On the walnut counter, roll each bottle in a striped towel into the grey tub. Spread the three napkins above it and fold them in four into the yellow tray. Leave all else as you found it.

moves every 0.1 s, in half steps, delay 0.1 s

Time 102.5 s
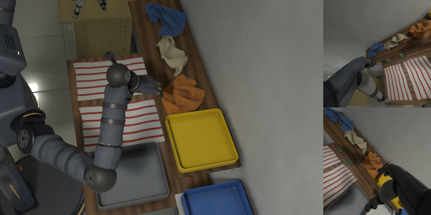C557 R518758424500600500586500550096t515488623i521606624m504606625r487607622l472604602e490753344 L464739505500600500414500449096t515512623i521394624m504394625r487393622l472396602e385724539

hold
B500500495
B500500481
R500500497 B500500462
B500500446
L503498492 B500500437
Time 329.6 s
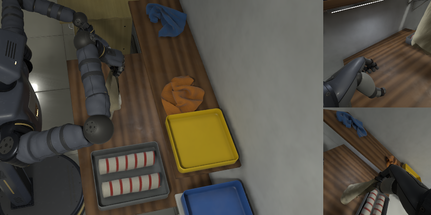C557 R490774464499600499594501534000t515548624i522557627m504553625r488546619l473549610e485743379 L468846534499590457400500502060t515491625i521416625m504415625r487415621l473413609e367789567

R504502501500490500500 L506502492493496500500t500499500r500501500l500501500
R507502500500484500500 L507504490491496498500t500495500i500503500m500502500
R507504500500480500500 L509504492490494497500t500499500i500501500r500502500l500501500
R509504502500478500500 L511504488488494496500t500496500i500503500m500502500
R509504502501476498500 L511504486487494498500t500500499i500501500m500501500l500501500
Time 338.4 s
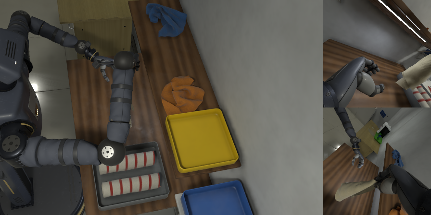C557 R504781468520598502494500600000t514550623i522555627m504554625r488546619l473549610e495768372 L486852512535538414407500463040t515481624i521426625m504426625r487425622l472423609e372817562

R493500500501500471500
R494502501501500471500
R496502499503500470500
R496502499503498470500
R496502499503500470500
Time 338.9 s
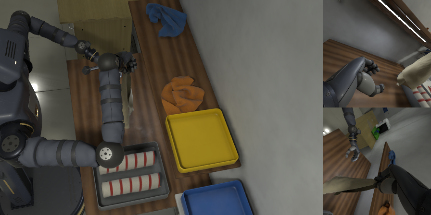C557 R503781468548587503494500600000t514550623i522555627m504554625r488546619l473549610e494765368 L486852512535538414407500463040t515481624i521426625m504426625r487425622l472423609e371817562

R496502499501500471500
R496502499501500471500
R496502499501500468500e496488492
R496504499501500468500
R496502499503500470500
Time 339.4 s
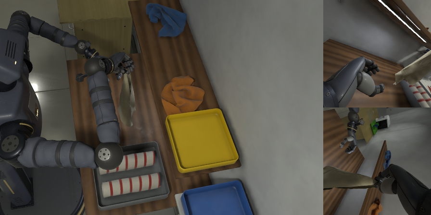C557 R503781468569573505493500600000t514550623i522555627m504554625r488546619l473549610e494763367 L486852512535538414407500463040t515481624i521426625m504426625r487425622l472423609e371817562

R497504500501500471500
R498504499501500471500 L501500498
R498504499501500471500
R497504500501500471500 L500500500
R497504500502500474500
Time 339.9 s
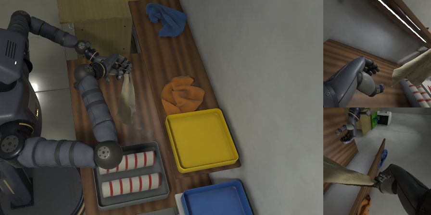C557 R503781468587549506493500600000t514550623i522555627m504554625r488546619l473549610e493763368 L487852512535538414407500463040t515481624i521426625m504426625r487425622l472423609e372817562

R498502499501500478500
R498502499502500484500
R498502499501500488500
R500502500500500493500
hold
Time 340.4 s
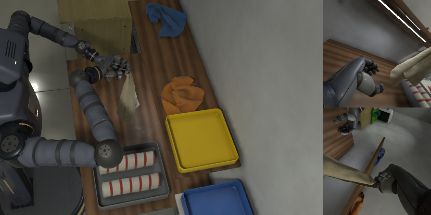C557 R503781467594535506493500600000t514550623i522555627m504554625r488546619l473549610e494764368 L486852512535538414407500463040t515481624i521426625m504426625r487425622l472423609e372817562

hold
hold
hold
hold
hold
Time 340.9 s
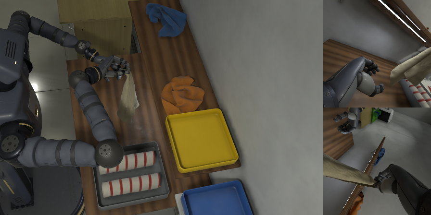C557 R503781468594534506493500600000t514550623i522555627m504554625r488546619l473549610e494764369 L486852512535538414407500463040t515481624i521426625m504426625r487425622l472423609e372817562

hold
hold
hold
hold
hold
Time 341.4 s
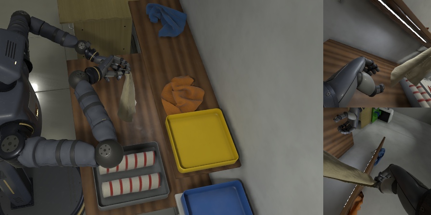C557 R503781468594534506493500600000t514550623i522555627m504554625r488546619l473549610e494764369 L486852512535538414407500463040t515481624i521426625m504426625r487425622l472423609e372817562

hold
hold
hold
hold
hold
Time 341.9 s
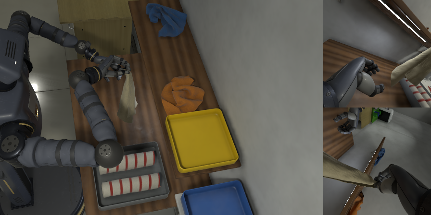C557 R503781468594534506493500600000t514550623i522555627m504554625r488546619l473549610e494764369 L486852512535538414407500463040t515481624i521426625m504426625r487425622l472423609e372817562

hold
hold
hold
hold
hold
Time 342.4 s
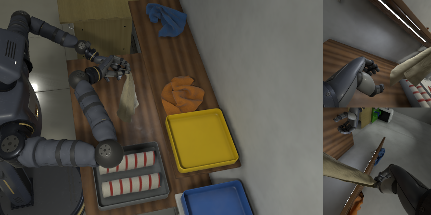C557 R503781468594534506493500600000t514550623i522555627m504554625r488546619l473549610e494764369 L486852512535538414407500463040t515481624i521426625m504426625r487425622l472423609e372817562

hold
hold
hold
hold
hold
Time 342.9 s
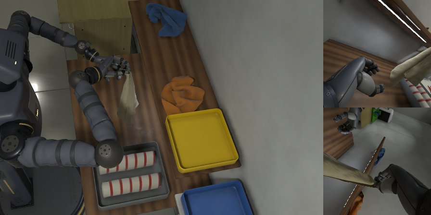C557 R503781468594534506493500600000t514550623i522555627m504554625r488546619l473549610e494764369 L486852512535538414407500463040t515481624i521426625m504426625r487425622l472423609e372817562

hold
hold
hold
hold
hold
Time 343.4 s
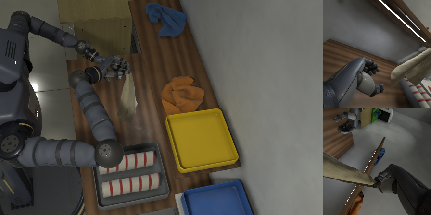C557 R503781468594534506493500600000t514550623i522555627m504554625r488546619l473549610e494764369 L486852512535538414407500463040t515481624i521426625m504426625r487425622l472423609e372817562

hold
hold
hold
hold
hold
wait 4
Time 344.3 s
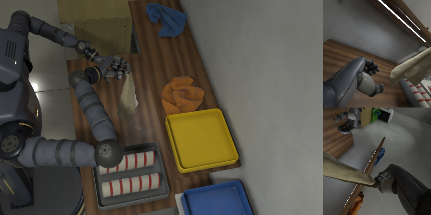C557 R503781468594534506493500600000t514550623i522555627m504554625r488546619l473549610e494764369 L486852512535538414407500463040t515481624i521426625m504426625r487425622l472423609e372817562

hold
hold
R500504500 L500502500
R504508501 L500504500
R510514503 L500510500
R515518503 L498514499
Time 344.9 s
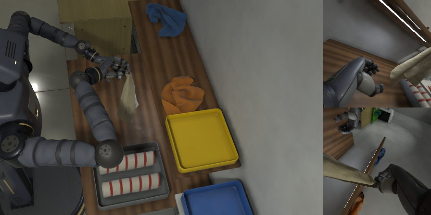C557 R504783468594534506493500600000t514550623i522555627m504554625r488546619l473549610e494765369 L486853512535538414407500463040t515481624i521426625m504426625r487425622l472423609e372818562

R518522503 L500518497
R519526504e504514495 L500518500
R515528503e502512497 L500520500
R509526502 L498520499
R497524500 L498518499
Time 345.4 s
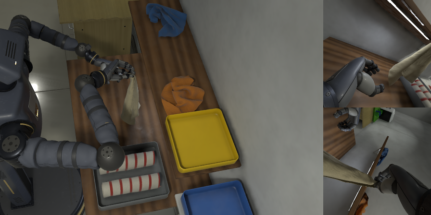C557 R508790469594534506493500600000t514550623i522555627m504554625r488546619l473549610e495769368 L486858512535538414407500463040t515481624i521426625m504426625r487425622l472423609e371823559

R490522497 L498516499
R481522496 L498516499
R478520493 L496516499
R475520494 L496516499
R476520495 L498516499
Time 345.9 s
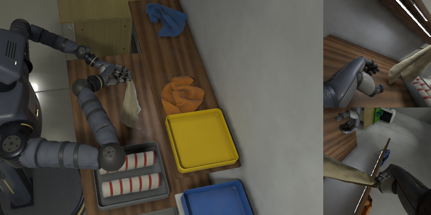C557 R504796468594534506493500600000t514550623i522555627m504554625r488546619l473549610e496772369 L486862512535538414407500463040t515481624i521426625m504426625r487425622l472423609e370827557

R476520495 L498516499
R478520493 L498516499
R479518495 L497514500
R482514494 L497512500
R485510497 L498508499
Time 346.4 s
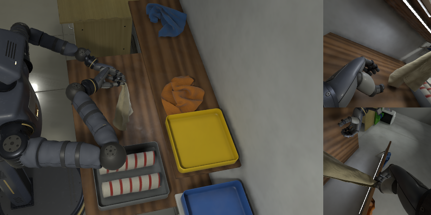C557 R498800466594534506493500600000t514550623i522555627m504554625r488546619l473549610e497775372 L485866512535538414407500463040t515481624i521426625m504426625r487425622l472423609e369831555

R491506498 L500504500
L500502500
hold
hold
hold
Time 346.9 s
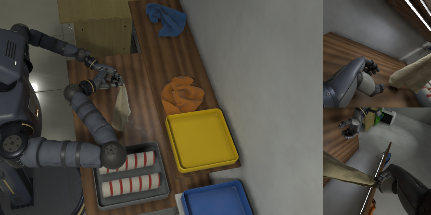C557 R497801466594534506493500600000t514550623i522555627m504554625r488546619l473549610e497776372 L485867511535538414407500463040t515481624i521426625m504426625r487425622l472423609e369831554

R498500499
hold
hold
hold
hold
hold
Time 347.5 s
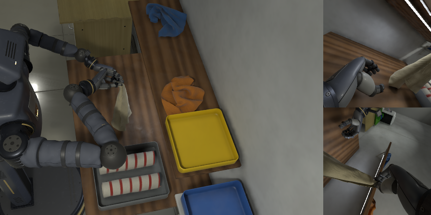C557 R497801466594534506493500600000t514550623i522555627m504554625r488546619l473549610e497776372 L485867511535538414407500463040t515481624i521426625m504426625r487425622l472423609e369831554

hold
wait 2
L501494496498500499500r500501500
L502486494l500501500
L504476488497498498500t500495500i500502500m500501500
L506464482494496498500t500498500m500502500r500501500l500501500
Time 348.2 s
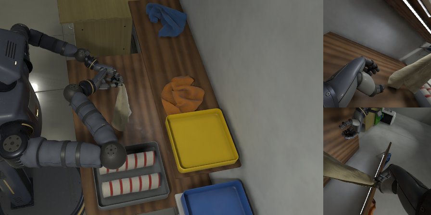C557 R497801466594534506493500600000t514550623i522555627m504554625r488546619l473549610e497776372 L485865511535537414407500462040t515481624i521426625m504426625r487425622l473424609e370830555

L506450475492496497500t500495500i500502500l500501500
L508438469492496497500t500500501m500502500r500502500l500502500
L509430464491496496500t500497500i500501500m500501500
L511424461489496494500t500500499i500499500m500499500r500502500l500502500
L512422460489494494500t500500499i500501500m500501500
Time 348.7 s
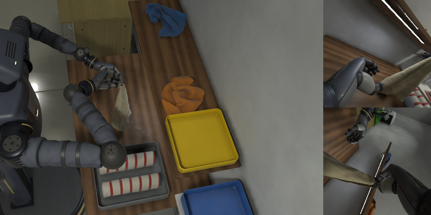C557 R497801466594534506493500600000t514550623i522555627m504554625r488546619l473549610e497776373 L488850503540529413409500459033t515476625i521428625m504428625r487427622l473426609e374819562

L512422460489494494500t500501500i500499500m500499500r500502500l500502500e542434531
L511426461491494496500t500495500i500502500m500501500
L510432460491496496500t500499500i500502500m500503500
L511438461492496497500t500495499i500503500m500502500
L511446458494498498500t500502500i500501500m500502500
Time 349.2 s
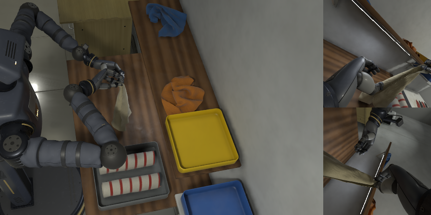C557 R497801466594534506493500600000t514550623i522555627m504554625r488546619l473549610e497776373 L491830492545519413411501454029t515474624i521430625m504430625r488430622l473428609e385806567

L511454458
L511460458t500503501e542490501
L510466460e544486500
L507472463e546482499
L507478470e539478501
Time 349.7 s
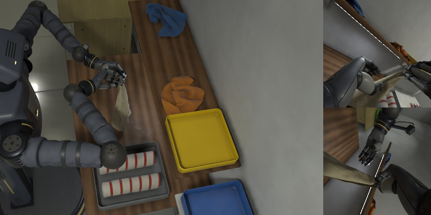C557 R497801466594534506493500600000t514550623i522555627m504554625r488546619l473549610e497776373 L494819483546517413411500454030t515476624i521431625m504431625r488430622l473428609e393804568

L507482478e536476499
L503486485e523482499
L500492490e513490500
Le504494501
hold
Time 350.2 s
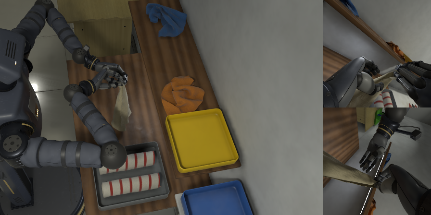C557 R497801466594534506493500600000t514550623i522555627m504554625r488546619l473549610e497776373 L495815477546517413411500454030t515476624i521431625m504431625r488430622l473428609e401799568

hold
L501500496
L500498490
L497498480
L496500475r500501500e524502495
